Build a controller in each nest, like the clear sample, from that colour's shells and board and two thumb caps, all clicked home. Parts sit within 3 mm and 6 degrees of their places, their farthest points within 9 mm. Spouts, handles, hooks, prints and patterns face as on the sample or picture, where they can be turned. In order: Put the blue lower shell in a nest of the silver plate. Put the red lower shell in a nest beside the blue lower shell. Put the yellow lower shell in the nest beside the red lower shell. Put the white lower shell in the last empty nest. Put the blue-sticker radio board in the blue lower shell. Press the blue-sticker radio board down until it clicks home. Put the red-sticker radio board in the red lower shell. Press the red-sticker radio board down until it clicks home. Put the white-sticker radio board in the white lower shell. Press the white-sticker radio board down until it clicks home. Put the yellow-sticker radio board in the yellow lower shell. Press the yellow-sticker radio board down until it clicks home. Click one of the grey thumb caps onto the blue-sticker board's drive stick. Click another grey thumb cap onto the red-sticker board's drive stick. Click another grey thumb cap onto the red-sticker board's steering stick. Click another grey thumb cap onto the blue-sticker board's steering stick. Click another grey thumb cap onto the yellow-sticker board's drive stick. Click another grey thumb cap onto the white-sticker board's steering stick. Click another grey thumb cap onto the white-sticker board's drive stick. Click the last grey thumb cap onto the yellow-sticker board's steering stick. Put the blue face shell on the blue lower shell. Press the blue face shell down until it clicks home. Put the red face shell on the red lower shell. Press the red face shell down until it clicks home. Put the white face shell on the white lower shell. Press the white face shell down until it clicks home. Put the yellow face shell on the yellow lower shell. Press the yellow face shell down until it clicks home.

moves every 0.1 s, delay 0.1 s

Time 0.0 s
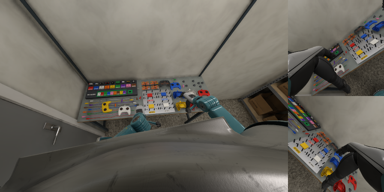C559 R572659331500600500480500598096t515488623i521606624m504606625e605596242 L495654304500600500520500402096t515512623i521394624m504394625e443611234

hold
Le496499506
Le489498514
Le486497520
Le487497520
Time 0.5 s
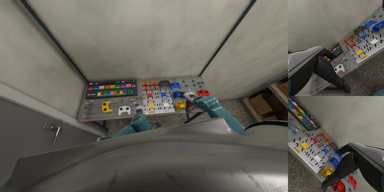C559 R572659331500600500480500598096t515488623i521606624m504606625e605596242 L495654304500600500520500402096t515512623i521394624m504394625e439611239

hold
hold
hold
B501497499
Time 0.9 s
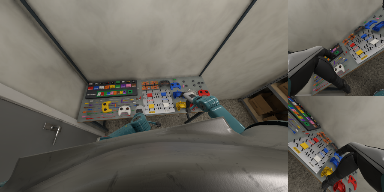C559 R572659331500600500480500598096t515488623i521606624m504606625e605596242 L495654304500600500520500402096t515512623i521394624m504394625e437610241

B503487496
B506473492
B508460488
B510450484
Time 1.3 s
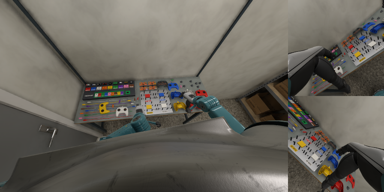C559 R572658331501600500480500598096t515488623i521606624m504606625e606596242 L496654304500600500520500402096t515512623i521394624m504394625e439610242

B511445482
B512443482
B512445483
B510450485
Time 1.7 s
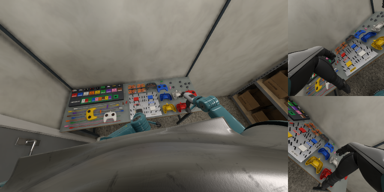C559 R572659331500600500480500598096t515488623i521606624m504606625e605596242 L495654304500600500520500402096t515512623i521394624m504394625e437610241

B508459487
B506471490
B504485495
hold
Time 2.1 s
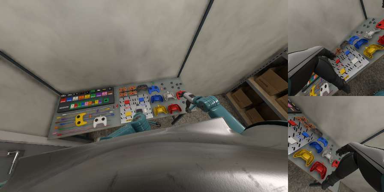C559 R571659331500600500480500598096t515488623i521606624m504606625e602596241 L495654304500600500520500402096t515512623i521394624m504394625e435610240

hold
hold
hold
hold
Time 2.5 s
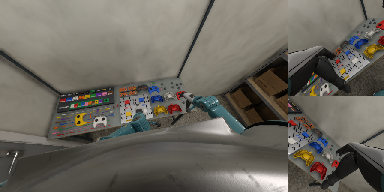C559 R572659331500600500480500598096t515488623i521606624m504606625e605596242 L495654304500600500520500402096t515512623i521394624m504394625e438610242

hold
hold
hold
hold
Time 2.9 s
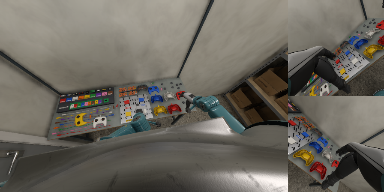C559 R572659331500600500480500598096t515488623i521606624m504606625e605596242 L495654304500600500520500402096t515512623i521394624m504394625e438610241

hold
hold
Ri499500500m500493500
Ri497500500m500467494
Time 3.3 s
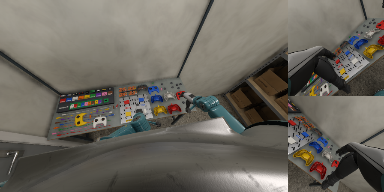C559 R572659331500600500480500598096t515488623i521606624m504606625e604596242 L495654304500600500520500402096t515512623i521394624m504394625e437610241

Ri495500500m501445473
Ri495500500m502449457
Rm501472460
Rm501491478
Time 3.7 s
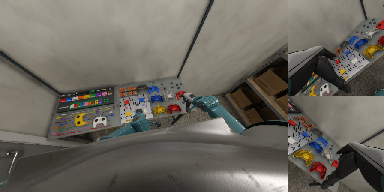C559 R572659331500600500480500598073t515488623i516605624m505548592e605596242 L495654304500600500520500402096t515512623i521394624m504394625e437610241

Rm501498492
Rm501499494
Rm500500496
hold
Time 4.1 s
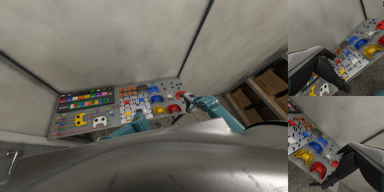C559 R572659331500600500480500598072t515488623i515605624m506544575e605596242 L495654304500600500520500402096t515512623i521394624m504394625e437610241

hold
hold
R498500503t500505502i500490502 L493500503
R495501507t500510502 L485500507
R492502511499501500500t500506502i500492502m500500499 L473500513
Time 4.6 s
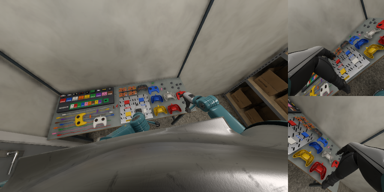C559 R571659333500600500480500598063t515492624i515598625m506544575e604597243 L492654305500600500520500402096t515512623i521394624m504394625e435610241

R489503515t500523503i501475501m500500497 L464500518
R486503520498501499500t500503500i500499500m501500500 L457500521
R484504524498502499500t500499499m500500501 L455499522e467491506
R482504526497502500500t500493498i500510499 L454499523e466489507
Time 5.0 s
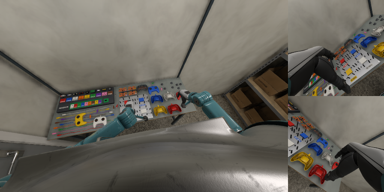C559 R566660339501600498481502598046t515504626i515587627m506544573e600600249 L478654312500600500520500402096t515512623i521394624m504394625e426608242

R481505527497502499500t501515501i501481500m500500498 L454500523
R481505527497502499500t500499499i500501499m500499500 L454500522
R480505527497502500500t500510500i500492500m500500499 L454500522
R481504527497502500500t499491498i499513498m500500501 L453500522
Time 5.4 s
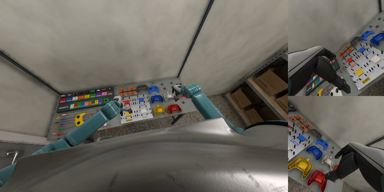C559 R557663352501600492485508599045t516505625i516587626m506543574e588605265 L455653323500600500520500402096t515512623i521394624m504394625e410602245

R482504527497503499500 L454500522
R481504527497503499500i500509499 L454499523
R481505527497502499500 L454499523e478484508
R481505528498502499500t500499500 L453500522
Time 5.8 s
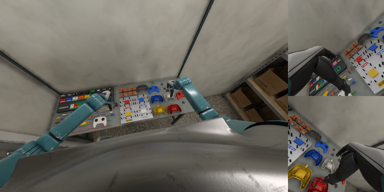C559 R549665363502599487488513599055t515499624i515595625m506543574e577604278 L435653332500600500520500402096t515512623i521394624m504394625e400596247

R481504527498502500500 L454500522
R482504526498502500500 L454500522
R483504525498502500500 L454500522
R485504521498502500500 L457499521
